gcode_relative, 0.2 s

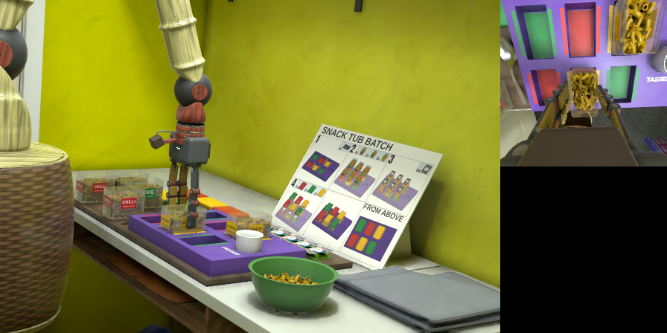R 450 -65 861, 1 0 -100, 1 -100 0, 52. Base. Camera -464 -1613 1314, 56 81 -18, 83 -56 9

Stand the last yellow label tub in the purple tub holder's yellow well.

G91 G1 X0.2 Y-0.2 Z-0.5 A0.0 B0.0 C0.0 S68.8
